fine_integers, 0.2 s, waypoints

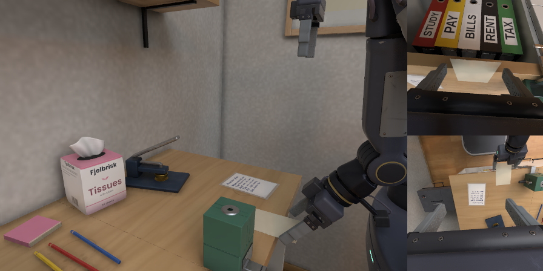R 358 -119 384, 0 0 -100, 0 100 0, 110. L 327 40 16, 62 1 -79, -1 100 0, 102. Camera 265 547 354, 47 -84 -28, -87 -49 1
35832,-11921,38417,14,-31395,-3,11000,32716,3982,1608,-137,24781,66,10192

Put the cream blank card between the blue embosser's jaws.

35811,-11924,38412,16,-31407,1,11000,32692,4020,1256,-132,24784,56,10192
